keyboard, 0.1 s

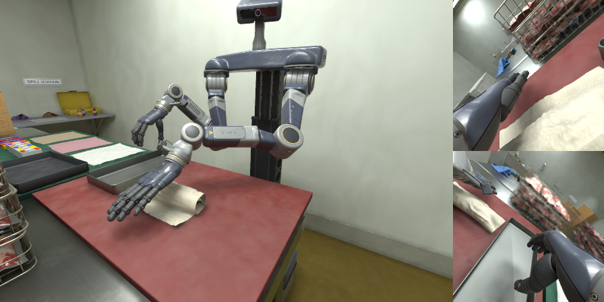R -304 215 783, -10 98 -14, -56 -18 -81, 76, tips 15 1 124, 21 92 125, 4 92 125, -13 92 121, -28 94 107. L -203 318 461, -11 97 -23, 57 25 78, 29, tips 56 -104 74, 27 -143 97, 4 -153 102, -18 -144 98, -40 -123 85. Base. Camera 1206, 0 31 95, 100 0 0

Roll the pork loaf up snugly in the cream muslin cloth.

R> x1 L> d11 r7 w16 x1
